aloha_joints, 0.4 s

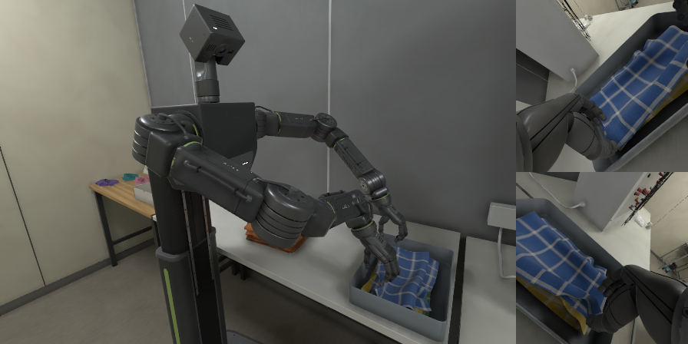R joints 65 2 -97 76 36 -75 97, 510 88 94, -12 8 -99, 98 -17 -14, 38, tips 13 14 104, 17 65 105, 3 65 105, -10 65 102, -23 66 92. L joints 83 56 -123 88 62 -26 43, 535 319 80, -13 2 -99, -97 20 14, 35, tips 13 -16 104, 17 -63 105, 4 -63 105, -11 -63 102, -23 -65 92. Torso joints 811. Base. Camera 519 -577 547, -47 85 -25, 88 47 -6
[1.454, 0.970, -2.145, 1.533, 1.075, -0.460, 0.753, 0.43, 0.013, -0.016, 0.104, 0.017, -0.063, 0.105, 0.004, -0.063, 0.105, -0.011, -0.063, 0.102, -0.023, -0.065, 0.092, 1.131, 0.040, -1.686, 1.331, 0.637, -1.314, 1.685, 0.48, 0.013, 0.014, 0.104, 0.017, 0.065, 0.105, 0.003, 0.065, 0.105, -0.010, 0.065, 0.102, -0.023, 0.066, 0.092, 0.811, 0.000, 0.000, 0.000]

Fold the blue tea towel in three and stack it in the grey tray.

[1.534, 1.077, -2.118, 1.683, 1.002, -0.515, 0.796, 0.43, 0.013, -0.015, 0.104, 0.018, -0.063, 0.105, 0.004, -0.063, 0.105, -0.010, -0.063, 0.102, -0.023, -0.064, 0.092, 1.288, 0.040, -1.798, 1.477, 0.714, -1.368, 1.836, 0.48, 0.013, 0.013, 0.104, 0.017, 0.064, 0.105, 0.004, 0.065, 0.105, -0.010, 0.065, 0.102, -0.024, 0.066, 0.092, 0.812, 0.000, 0.000, 0.000]
